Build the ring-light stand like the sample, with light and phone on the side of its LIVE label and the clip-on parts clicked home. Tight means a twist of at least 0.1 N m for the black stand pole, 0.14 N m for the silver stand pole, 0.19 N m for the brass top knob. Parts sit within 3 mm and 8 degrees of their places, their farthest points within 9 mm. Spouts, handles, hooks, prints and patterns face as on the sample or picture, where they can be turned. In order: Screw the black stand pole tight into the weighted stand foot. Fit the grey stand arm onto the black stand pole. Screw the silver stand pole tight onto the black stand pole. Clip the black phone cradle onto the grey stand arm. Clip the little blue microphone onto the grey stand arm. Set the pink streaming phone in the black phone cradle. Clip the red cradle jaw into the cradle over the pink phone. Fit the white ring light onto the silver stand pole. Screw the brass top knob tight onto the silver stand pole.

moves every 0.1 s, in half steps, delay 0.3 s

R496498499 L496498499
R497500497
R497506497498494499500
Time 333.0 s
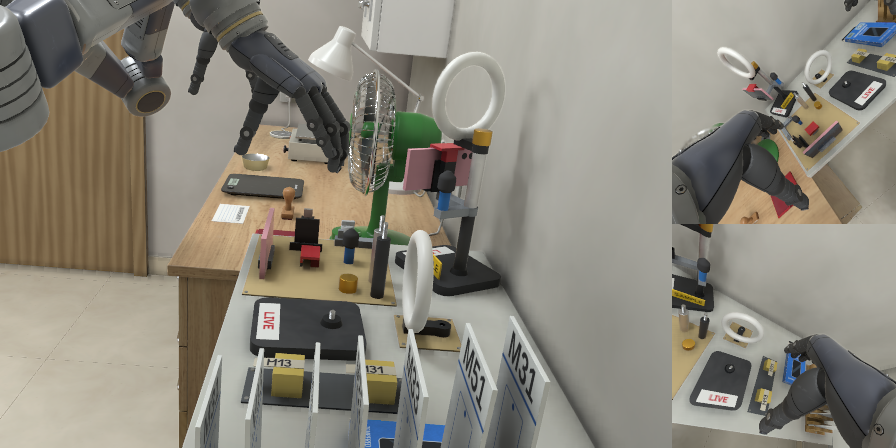C521 R490548428500600500598500480096t515488623i521606624m504606625r487607622l472604602e433523365 L459546508500600500402500520096t515512623i521394624m504394625r487393622l472396602e409554555

R495516496496486500500
R492526493490480503500
R490536492488472504500e493528486
R487546490486464503500e488540480
R483554489485456500500e482546474
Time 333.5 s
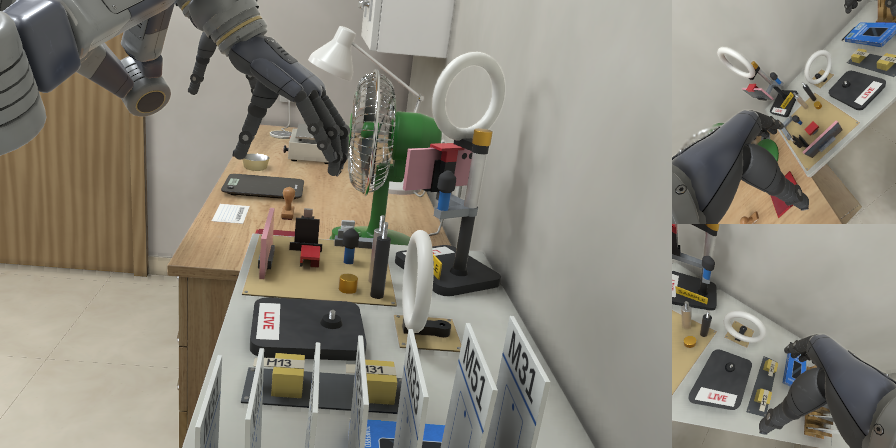C521 R490551427499600497599500487096t515488623i521606624m504606625r487607622l472604602e432525363 L459546508500600500402500520096t515512623i521394624m504394625r487393622l472396602e409554555

R480558490483448500500e479548472
R475560492483444500500e475550471
R472562495482440497500e471556471
R468560500483436495500e466558471
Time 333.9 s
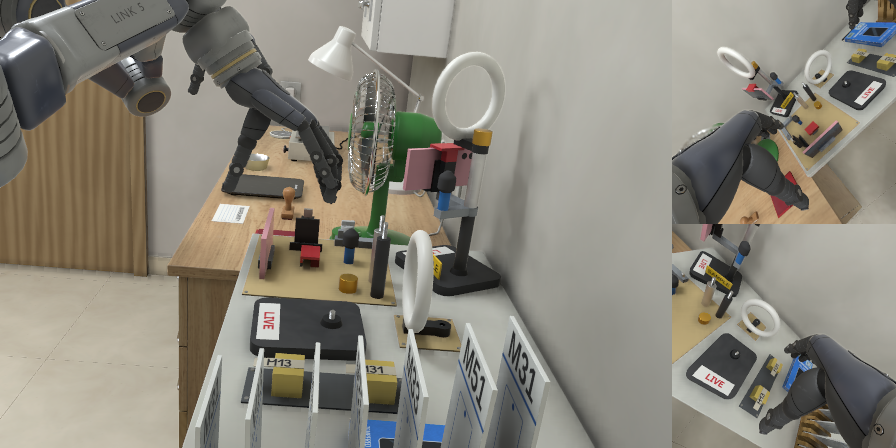C521 R487562425500599485598502517096t515488623i521606624m504606625r487607622l472604602e429534358 L459545508500600500402500520096t515512623i521394624m504394625r487393622l472396602e408554555

R464554505484434491500e463556474
R462546509486434486500e458558475
R461540512488436480500e455558478
R461530517490438477500e453556483
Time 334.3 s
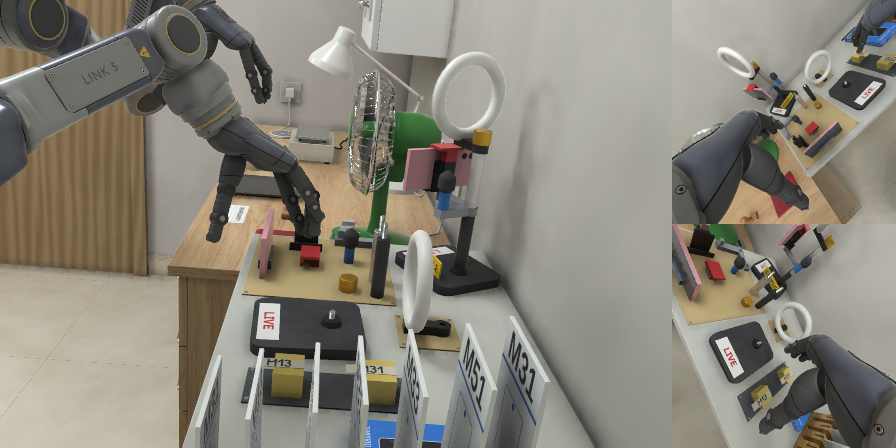C521 R482575424513596475580505560096t515488623i521606624m504606625r487607622l472604602e421547352 L459545508500600500402500520096t515512623i521394624m504394625r487393622l472396602e409554555

R463520522491442475500e453552488
R466510525492446471500e455548493
R468500526495452470500e457544496
R471492525497458471500e460540499
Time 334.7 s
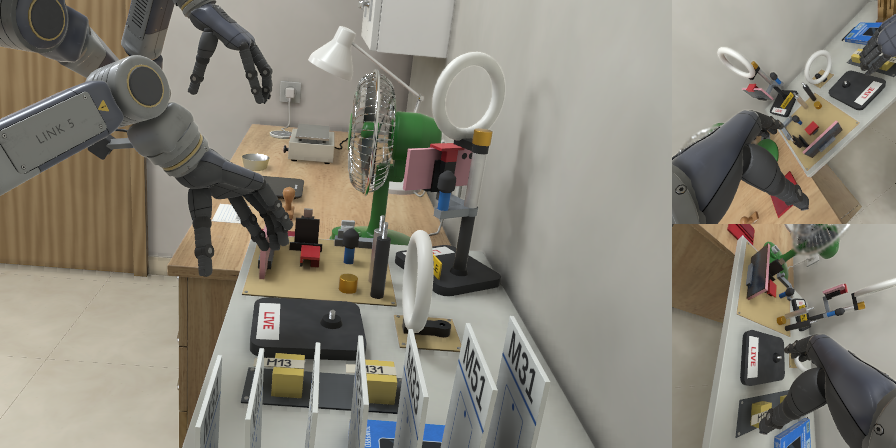C521 R475583428539590479543502590096t515488623i521606624m504606625r487607622l472604602e411559348 L459545508500600500402500520096t515512623i521394624m504394625r487393622l472396602e409554555

R474488522498466471500e463534500
R477484519500472472500e468528500
R483484515499478476500e473522502
R487486512498484482500e481516503
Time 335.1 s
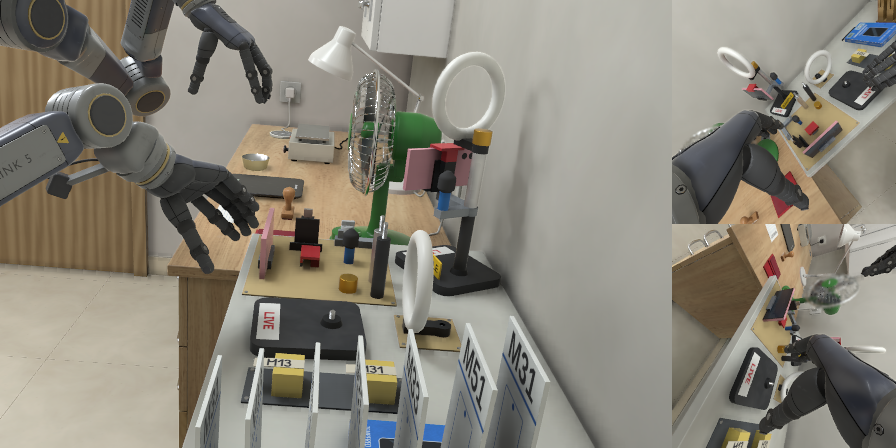C521 R469582435563577494510500599096t515488623i521606624m504606625r487607622l472604602e402568348 L459545508500600500402500520096t515512623i521394624m504394625r487393622l472396602e409554555

R490490509500490489500e488510502
R494494504500496494500e494506500
hold
hold
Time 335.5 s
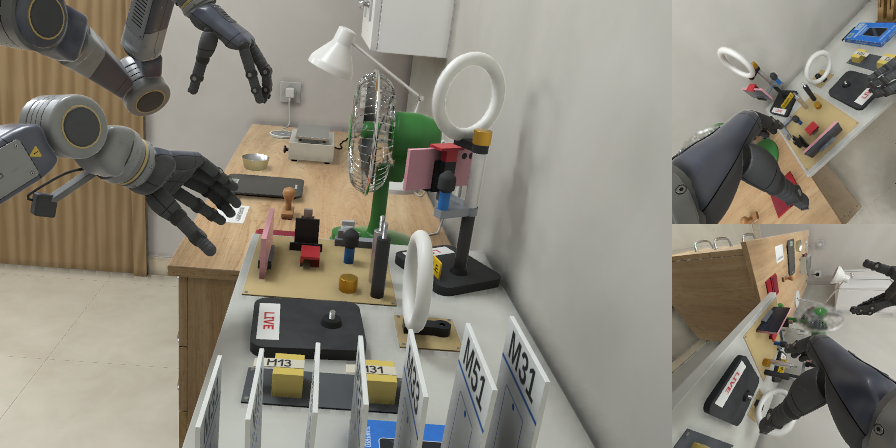C521 R467578439575566504495500600096t515488623i521606624m504606625r487607622l472604602e397572348 L459545508500600500402500520096t515512623i521394624m504394625r487393622l472396602e409554555

hold
hold
R497498497
R495498496
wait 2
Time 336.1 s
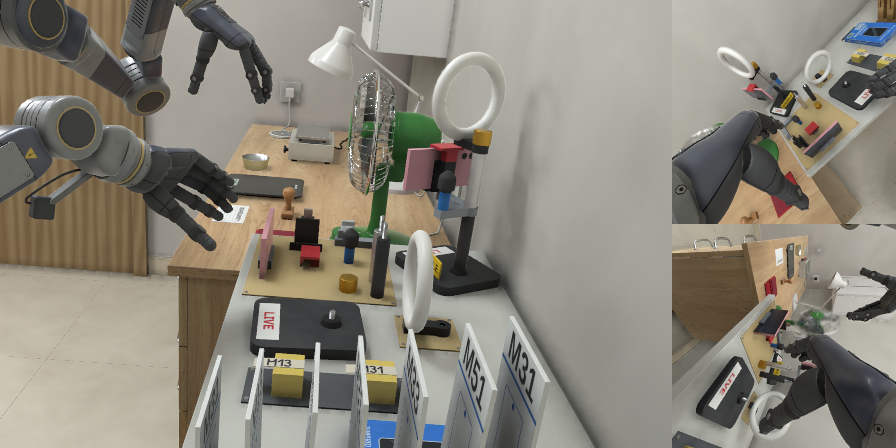C521 R466578439576564504494500600096t515488623i521606624m504606625r487607622l472604602e397572348 L459545508500600500402500520096t515512623i521394624m504394625r487393622l472396602e409554555

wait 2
Ri498500500m500487500r500495501
Ri496500500m500461491r500472499l501485506
Ri495500500m501444468r501440477l505454502
Rm502455454r502443452l507438477
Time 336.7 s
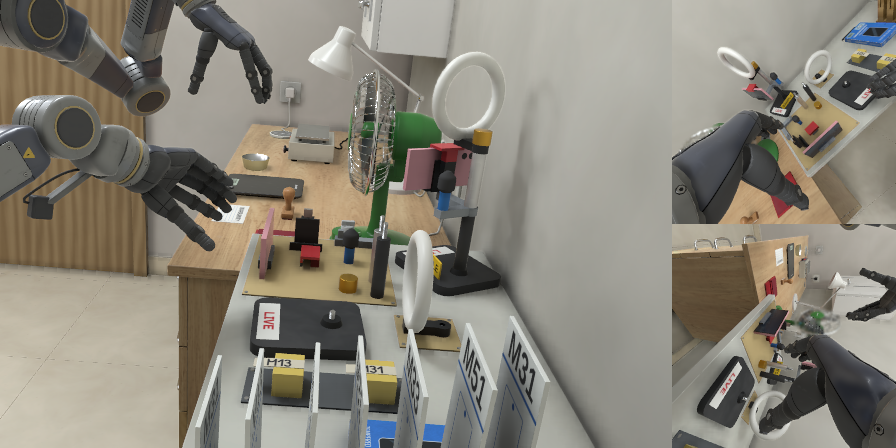C521 R466578439576564504494500600096t515488623i521606624m504603625r487606622l472604602e397572348 L459545508500600500402500520096t515512623i521394624m504394625r487393622l472396602e409554555

Ri498500500m502479461r505469448l506455454
Rm501495480r502494470l504484459
Rr500500490l500499479
Rr500500498l501500497
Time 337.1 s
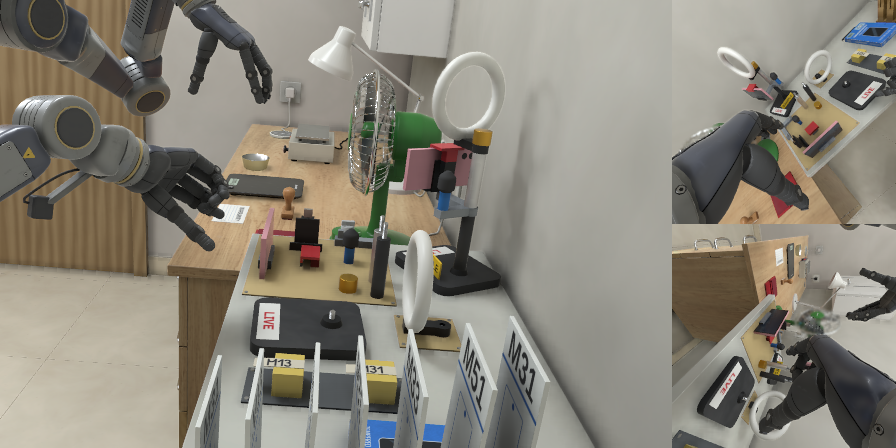C521 R466578439576564504494500600071t515488623i516604624m506544581r490540577l478539581e397572348 L459545508500600500402500520096t515512623i521394624m504394625r487393622l472396602e409554555

Rr500500498l501500498
L497502501500498500500
L496510505497494501500e486506503
L494520510494488504500e472508506
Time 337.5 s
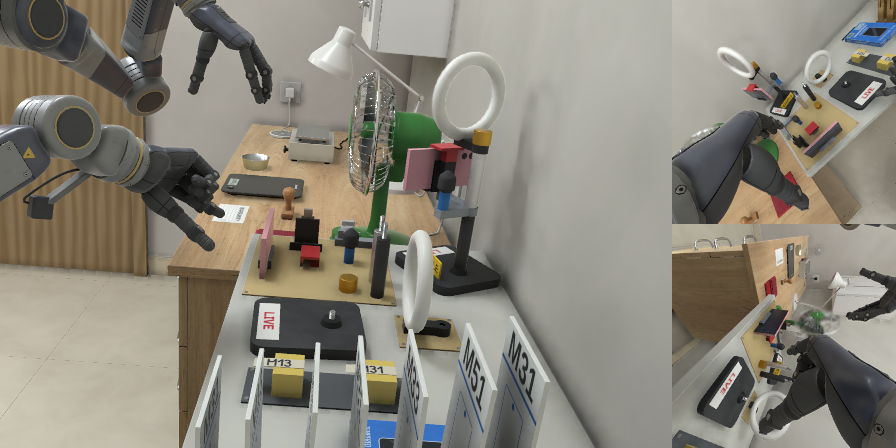C521 R466578439576564504494500600072t515488623i515606624m506544575r490540567l479538562e397572348 L459545508500600500402500520096t515512623i521394624m504394625r487393622l472396602e409554555

L491530516493484506500e458512507
L488538519491480507500e448516505
L484544519488474508500e438518505
L481550520486470509500e428522502
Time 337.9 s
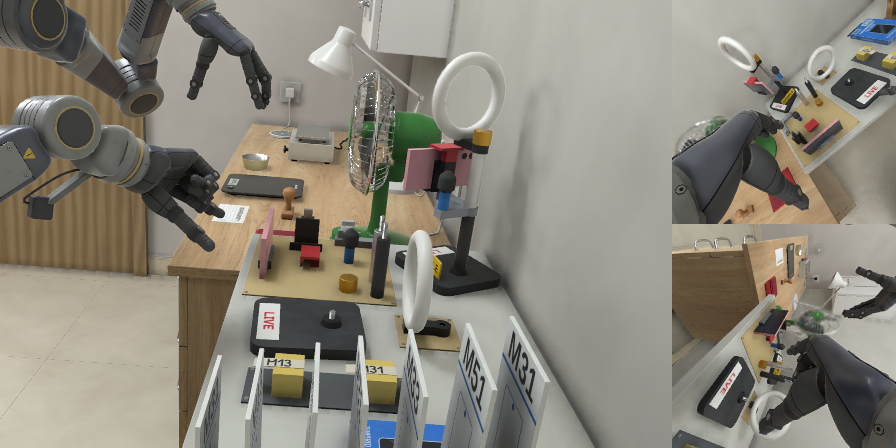C521 R466578439576564504494500600072t515488623i515606624m506544574r490540566l479539560e397572348 L458550510497600496401497512096t515512623i521394624m504394625r487393622l472396602e403556556

L477556519482468508500e419524494
L474558518480466507500e413526487
L471558512478466506500e411526480
L470558505474464505500e411526469
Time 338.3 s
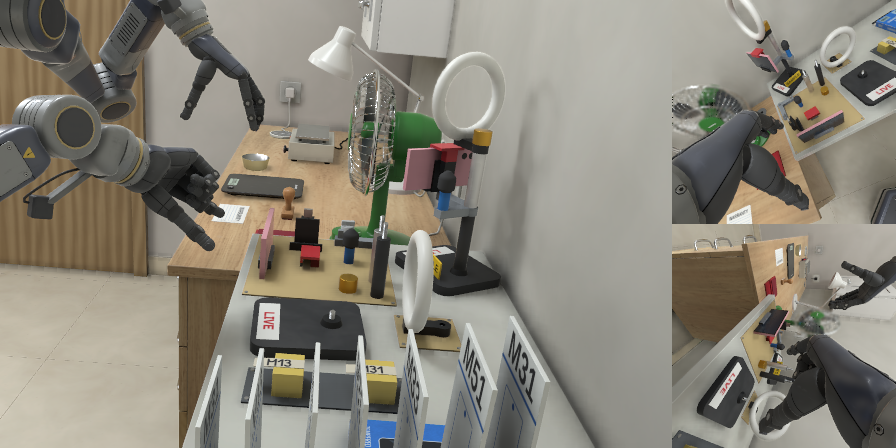C521 R466578439576564504494500600072t515488623i515606624m506544574r490540566l479539560e397572348 L454561514492598483401491490096t515512623i521394624m504394625r487393622l472396602e387561556

L473554498473464504500e416526462
L473546492471464503500e424524457
L477540487470464501500e429524452
L483532483471466497500e437522447
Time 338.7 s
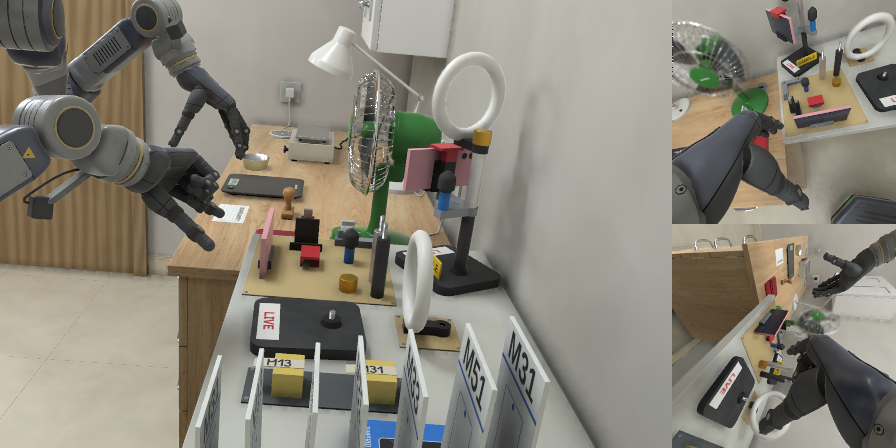C521 R466578439576564504494500600072t515488623i515606624m506544574r490540566l479539560e397572348 L449574515495593463407482467096t515512623i521394624m504394625r487393622l472396602e367567550

L489524478472468495500e447520444
L492516477472470495500e455520446
L495508479474474494500e464518449
L501502481477478493500e474516453
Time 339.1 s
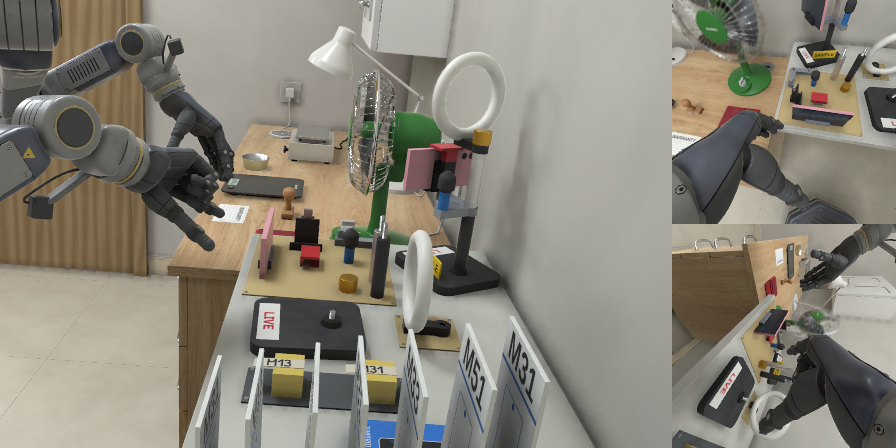C521 R466578439576564504494500600072t515488623i515606624m506544574r490540566l479539560e397572348 L446581511509582443418473449096t515512623i521394624m504394625r487393622l472396602e352572538

L502498484480480492500e480510458
L503496486483484493500
L502496490489488496500
L500496494493492497500
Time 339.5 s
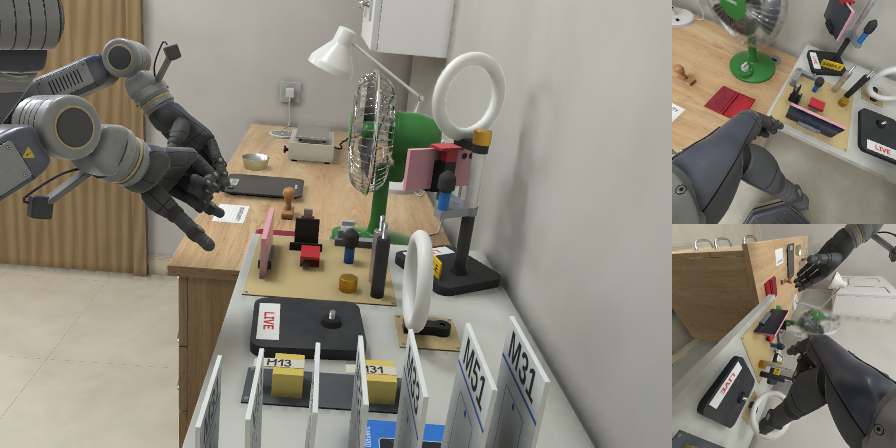C521 R466578438576564504494500600072t515488623i515606624m506544574r490540566l479539560e397572348 L447582506524569432427466440096t515512623i521394624m504394625r487393622l472396602e345576527

hold
hold
L498500499500500500500
hold
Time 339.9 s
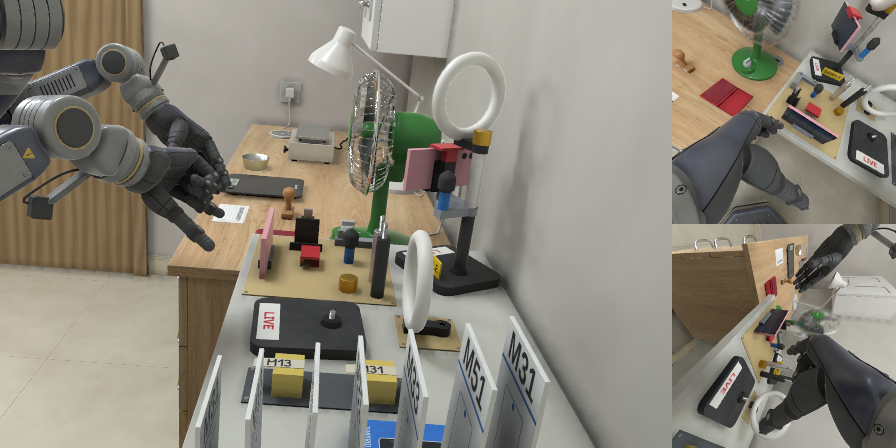C521 R466578438576564504494500600072t515488623i515606624m506544574r490540566l479539560e397572348 L448581505530564429430464438096t515512623i521394624m504394625r487393622l472396602e344577523

hold
hold
hold
L496498499
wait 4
Li498500500m500512501r500507501l500501500
Li496500500m500543488r500533498l502518507
Li495500500m501558464r502561474l505549500
Lm502542455r502554453l507562474
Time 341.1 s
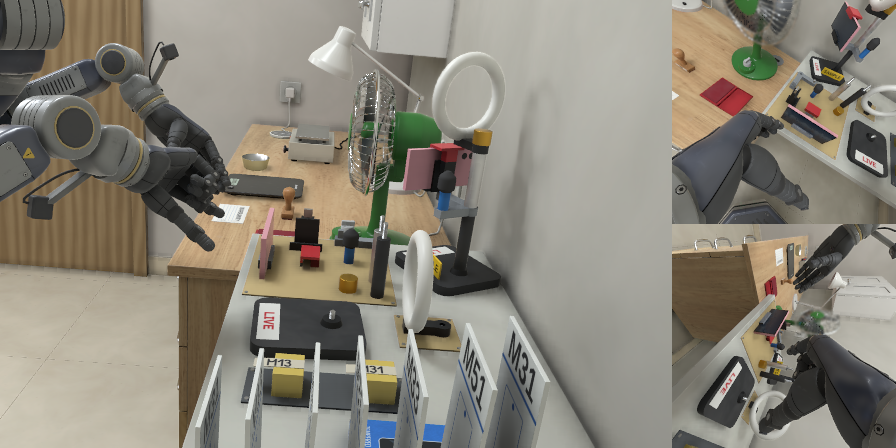C521 R466578438576564504494500600072t515488623i515606624m506544574r490540566l479539560e397572348 L448581504530564429430464438096t515512623i521394624m504394625r487393622l472396602e344577523

Li498500500m502518467r504528453l505542454
Lm501504486l503513462
Lm500502493l501500483
Lr500500495l501500494
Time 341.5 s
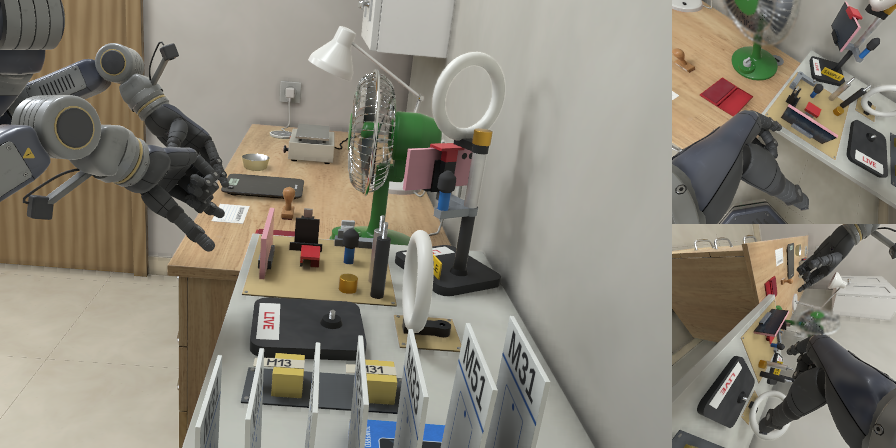C521 R466578438576564504494500600072t515488623i515606624m506544574r490540566l479539560e397572348 L448581504530564429430464438072t515512623i516396624m505454586r490458586l478457590e344577523

L498498499499500497500t500493501i500507501m500500497r500500496l500500496
L503498497500498494500t500488501i500511501
L510500491501494486500t500487501i500513501
L517498485503492477500t500488500i500514500
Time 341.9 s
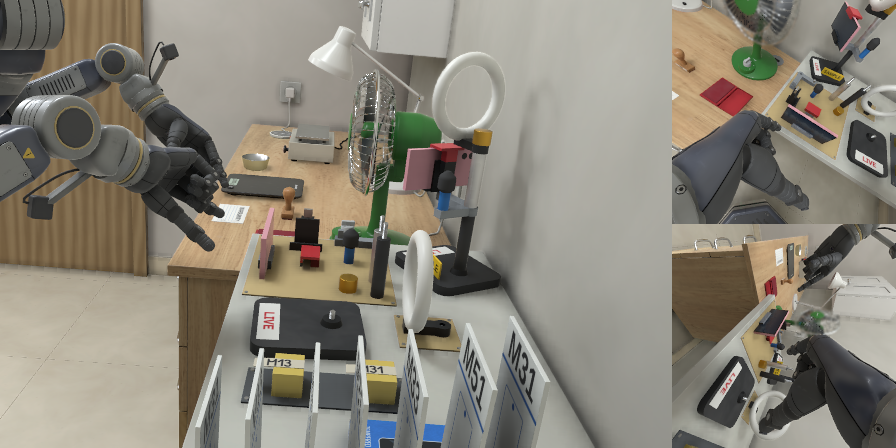C521 R466578438576564504494500600072t515488623i515606624m506544574r490540566l479539560e397572348 L448581504530564429430464438071t515512623i515395624m506457575r490460568l479461561e343577523

L522498483502488473500t500487500i500514500
L529498481502486468500t500487500i500513500
L534496479502484468500t500488500i500512500
L537496476503484471500t500490500i500505500
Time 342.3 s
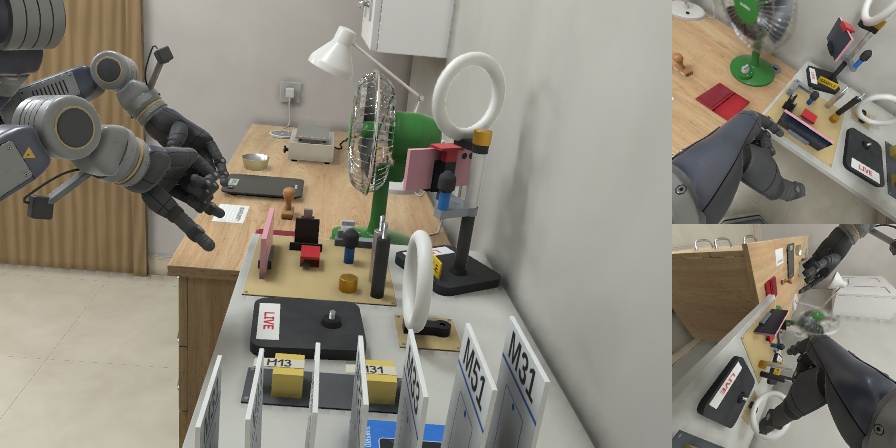C521 R466578439576564504494500600072t515488623i515606624m506544574r490540566l479539560e397572348 L451581502542560432429474434046t515496624i515413625m506456575r490460566l478461559e338577514

L544496470503482471500t500498500i500504500
L555494466502480473500t500498500
L566488459502478479500
L575484457503480488500t501489498i501511498m500500498r500499498l501500499
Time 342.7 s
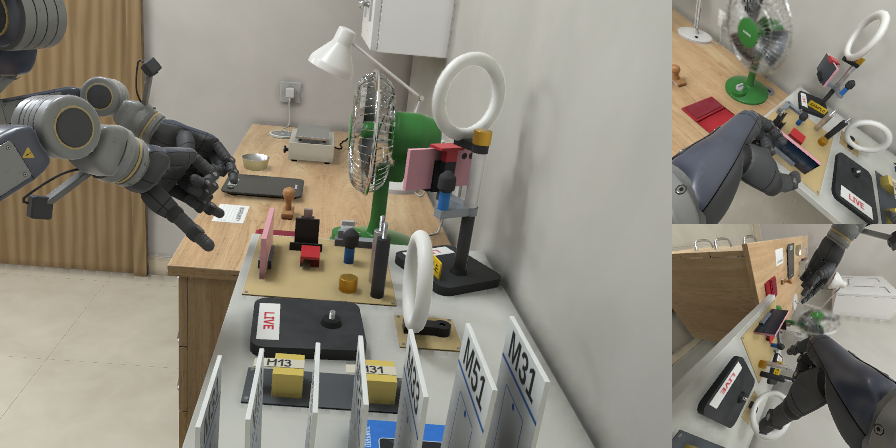C521 R466578438576564504494500600072t515488623i515606624m506544574r490540566l479539560e397572348 L460580498562549439434491426026t515481624i515425625m506456574r490460566l478461559e336579504

L570482463503484497500t500497500i500502500m500500499r500499500l501500500
L548486476503490503500t500490498i500510498m500500498r500500498l500500499
L525490486502496505500t499504501i499495501m500500501r500500501l500500501
L509496495
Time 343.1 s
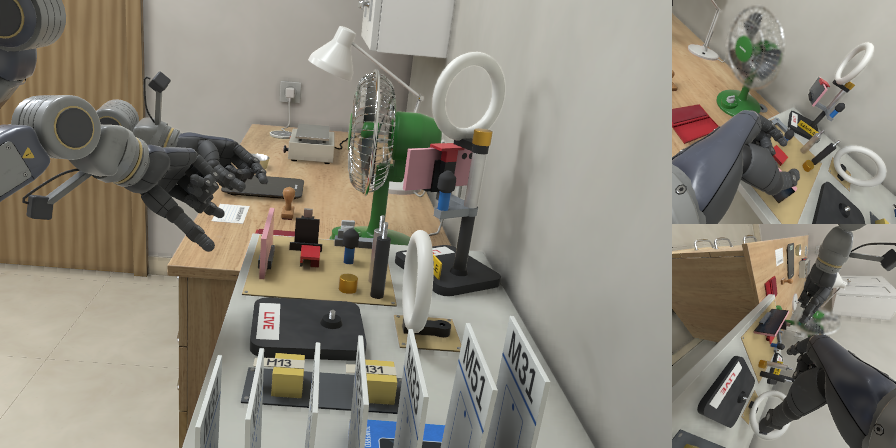C521 R466578438576564504494500600072t515488623i515606624m506544574r490540566l479539560e397572348 L477577490577541451446500416017t516476624i516432624m506456573r490460565l479461559e353589492

hold
Lt500502500
hold
L503498497499500502500
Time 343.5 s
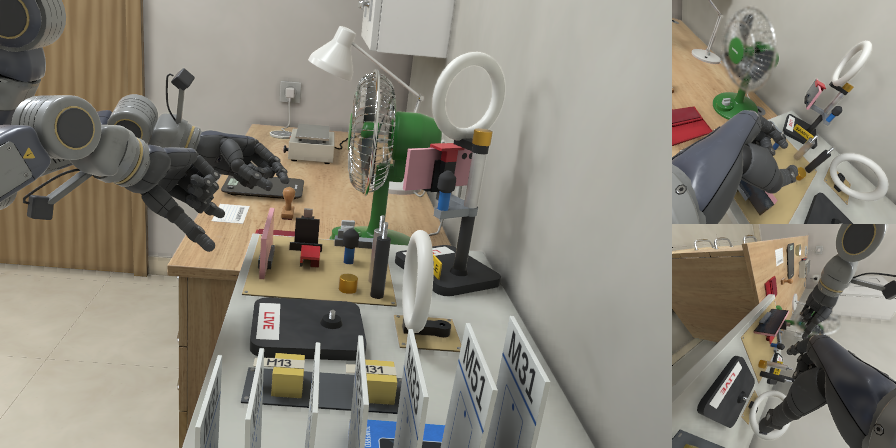C521 R466578438576564504494500600072t515488623i515606624m506544574r490540566l479539560e397572348 L482576487577543454448500414020t515478624i515429625m506456574r490460566l479461560e360592493

L519494490499500508500
L537490482500500515500
L555486475503502525500
L561482471505506530500
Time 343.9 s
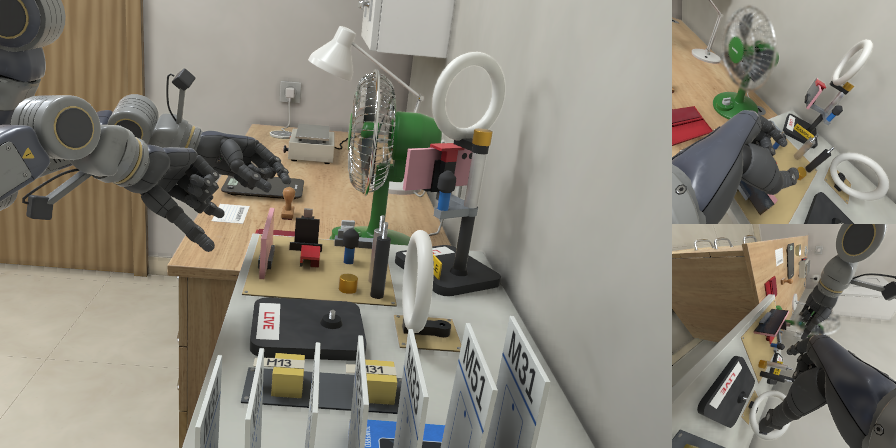C521 R466578438576564504494500600072t515488623i515606624m506544574r490540566l479539560e397572348 L483576487577544454449499414022t515479624i515428625m506456574r490460566l479461560e364593493

L559482472508508533500
L551484475510510534500
L546486477513514531500
L544490481516514530500
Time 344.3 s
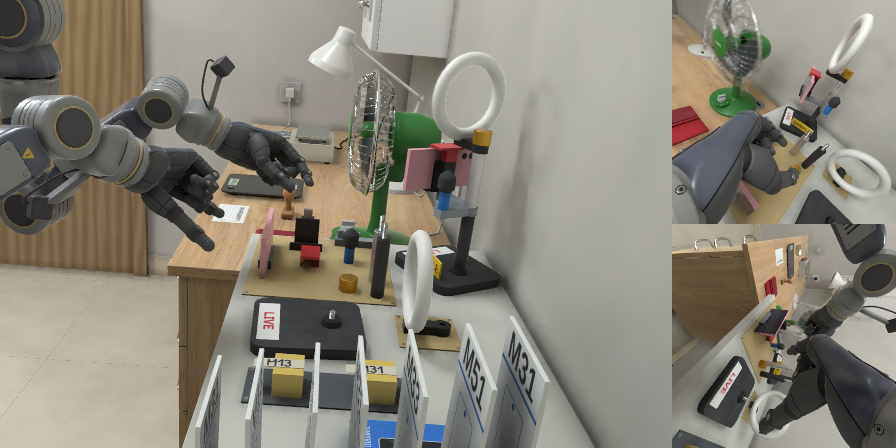C521 R466578438576564504494500600072t515488623i515606624m506544574r490540566l479539560e397572348 L495573481565559453447491416022t515479624i515428625m506456574r490460566l479461560e395595494

L543494483517512528500
L541496484519512527500
L541500484522512526500
L541502484525512525500
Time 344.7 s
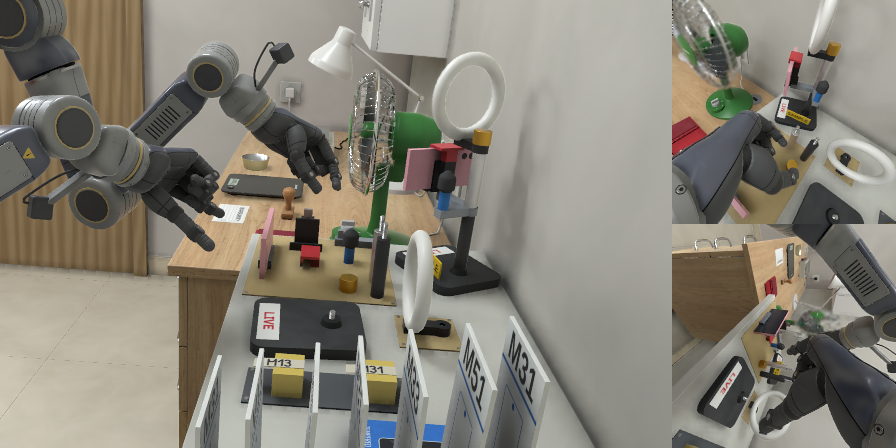C521 R466578438576564504494500600072t515488623i515606624m506544574r490540566l479539560e397572348 L505572476544578455442487420022t515479624i515428625m506456574r490460566l479461560e419587493

L540504486525510523500
L540504486526508521500
L539506488529506520500
L539508490529506518500
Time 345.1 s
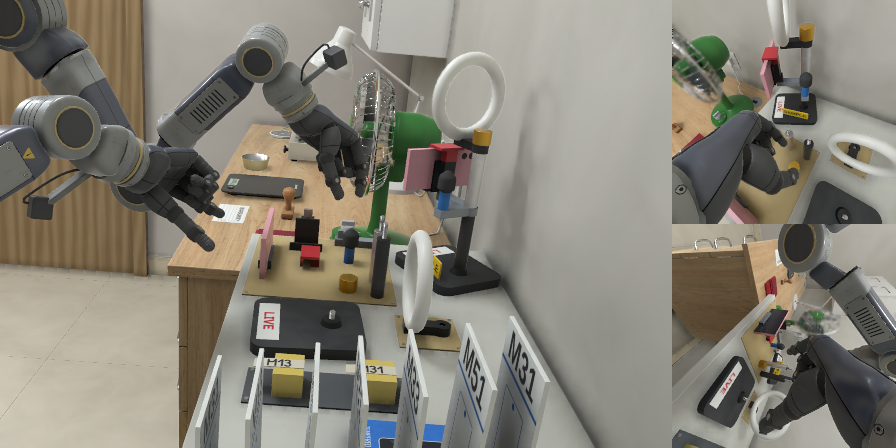C521 R466578438576564504494500600072t515488623i515606624m506544574r490540566l479539560e397572348 L514573473523592467437488423022t515479624i515428625m506456574r490460566l479461560e434576491

L537512489529504518500
L532510491526502515500
L522506494518502509500
L512504498509502506500
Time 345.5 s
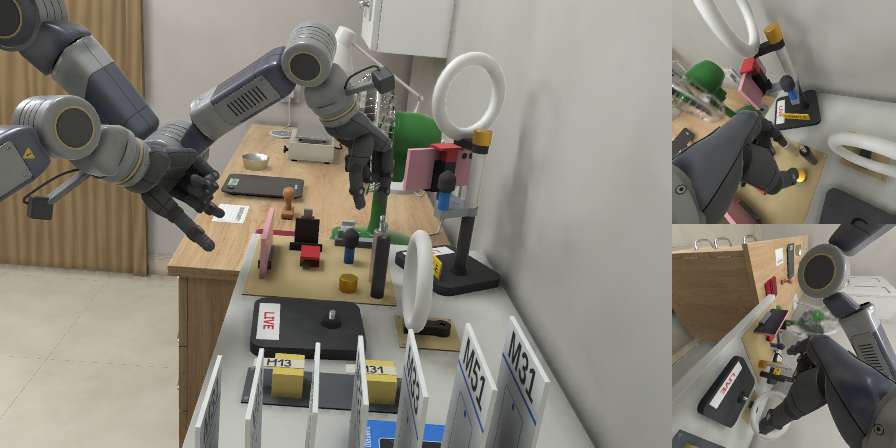C521 R466578438576564504494500600072t515488623i515606624m506544574r490540566l479539560e397572348 L522575471507599487435495424022t515479624i515428625m506456574r490460566l479461560e444565487

L503500499504500501500
hold
L497498501
hold
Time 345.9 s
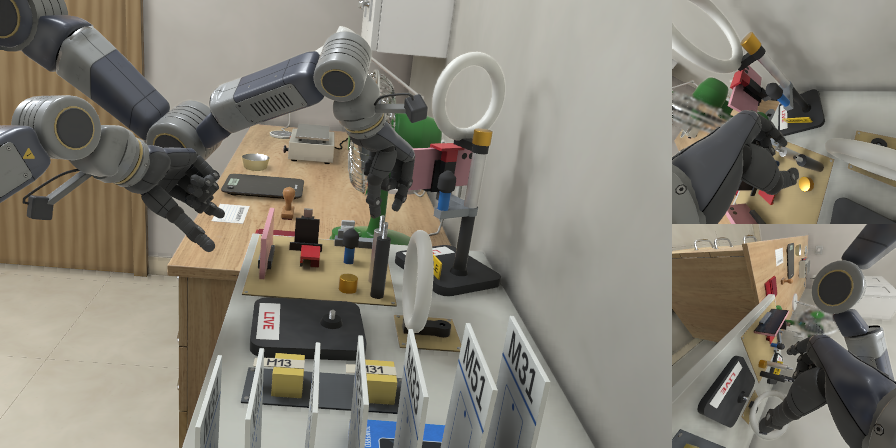C521 R466578438576564504494500600072t515488623i515606624m506544574r490540566l479539560e397572348 L527577470500600499434499425022t515479624i515428625m506456574r490460566l479461560e447560484

hold
hold
Le509490516
Le514482536
Le516476541
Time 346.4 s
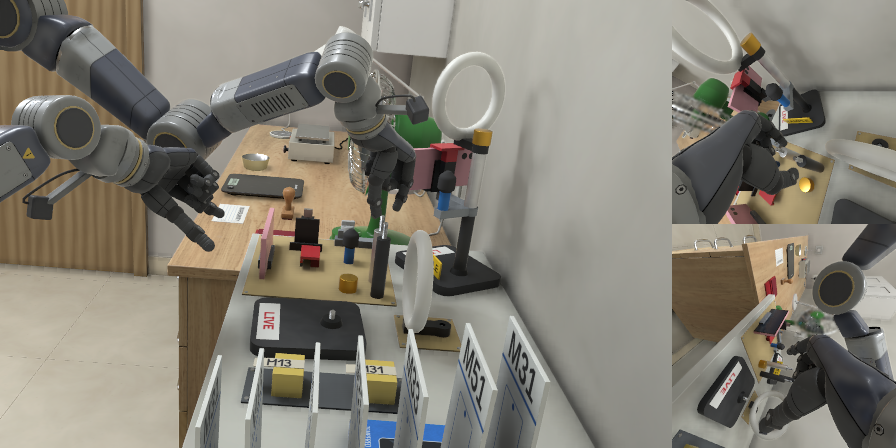C521 R466578438576564504494500600072t515488623i515606624m506544574r490540566l479539560e397572348 L527577470500600500434500425022t515479624i515428625m506456574r490460566l479461560e447560484

Le516472541
Le517468539
Le516466536
L498498499e515462534
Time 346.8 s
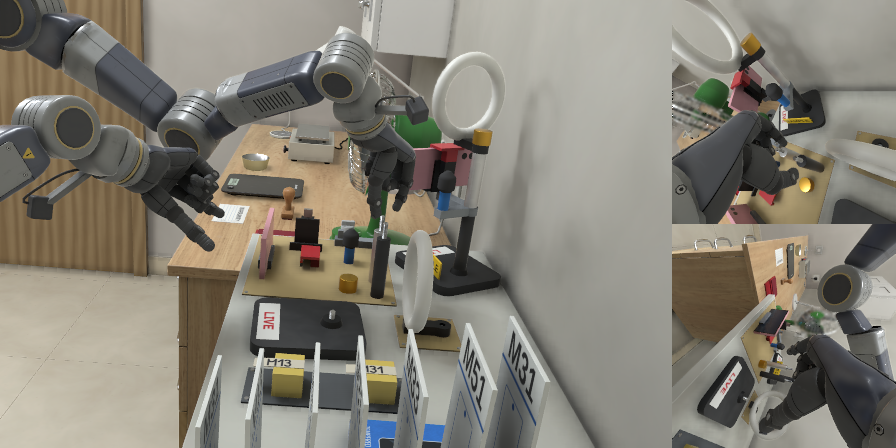C521 R466578438576564504494500600072t515488623i515606624m506544574r490540566l479539560e397572348 L527577470500600500434500425022t515479624i515428625m506456574r490460566l479461560e450555493

Le515458532
Le514456529
Le511456526
Le510452523
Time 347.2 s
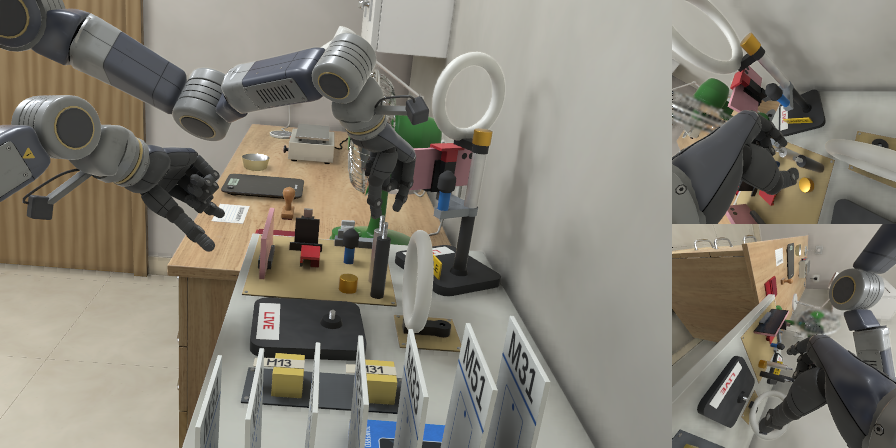C521 R466578438576564504494500600072t515488623i515606624m506544574r490540566l479539560e397572348 L527577470500600500434500425022t515479624i515428625m506456574r490460566l479461560e453547501

Le510450519
Le509446516
Le509442510
Le506446507
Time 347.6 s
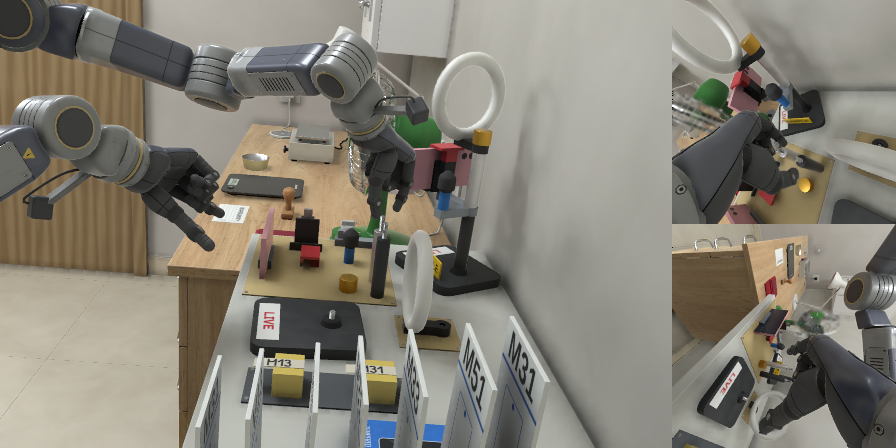C521 R466578438576564504494500600072t515488623i515606624m506544574r490540566l479539560e397572348 L527577470500600500434500424022t515479624i515428625m506456574r490460566l479461560e455537507

L497498501e506444502
Le502462501
hold
hold
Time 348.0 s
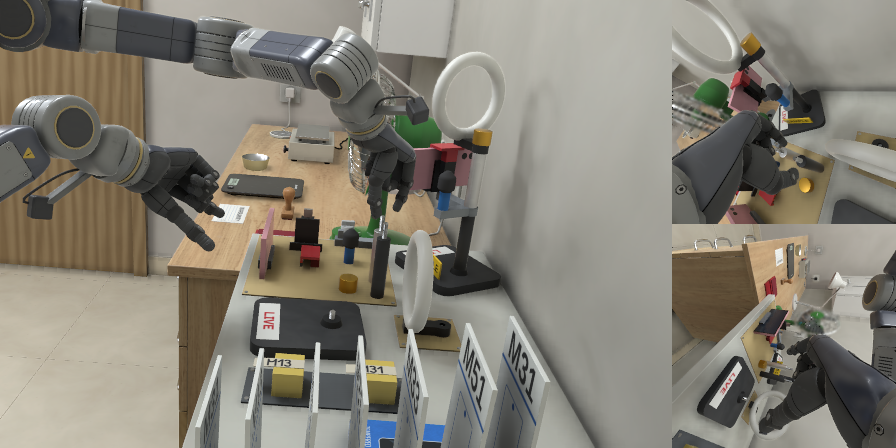C521 R466578438576564504494500600072t515488623i515606624m506544574r490540566l479539560e397573348 L527577470500600500434500424022t515479624i515428625m506456574r490460566l479461560e456525509

hold
hold
L498508499500506500500
L497520501502510501500
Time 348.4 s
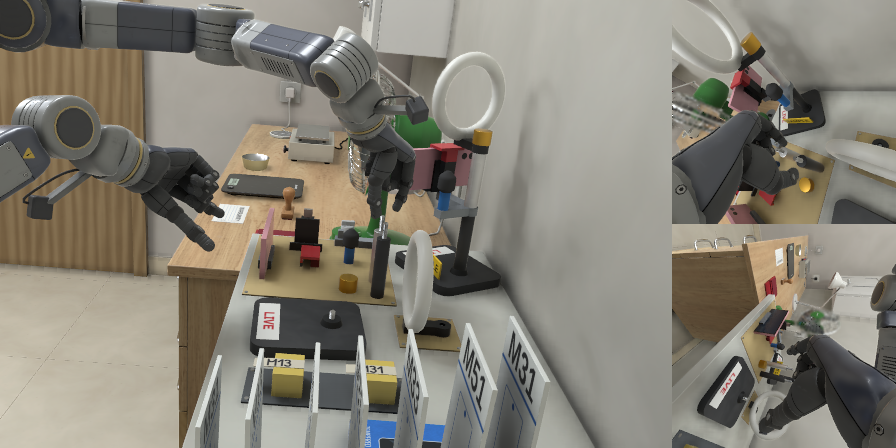C521 R466578438576564504494500600072t515488623i515606624m506544574r490540566l479539560e397572348 L527577470500600500434500425022t515479624i515428625m506456574r490460566l479461560e456523509

L499532504502510501500
L499538502500506500500
L498538499
L498532499
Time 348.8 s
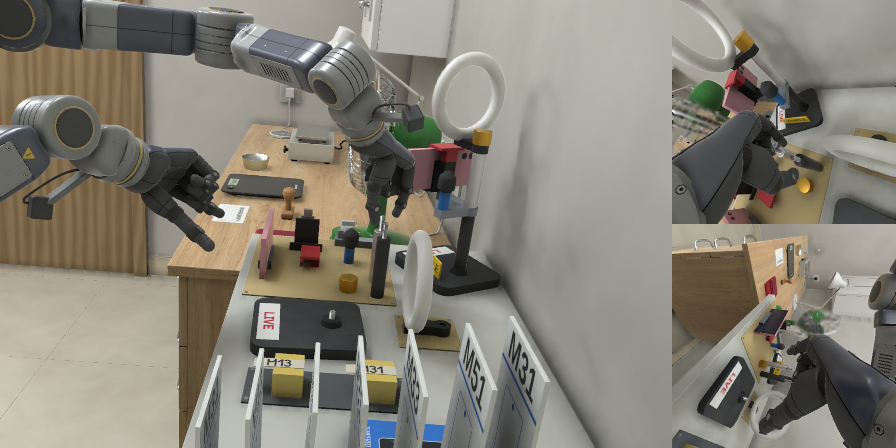C521 R466578438576564504494500600072t515488623i515606624m506544574r490540566l479539560e397572348 L527581470500600500430500428022t515479624i515428625m506456574r490460566l479461560e456525511

L497522501
L497514501
hold
L498500499500502500500
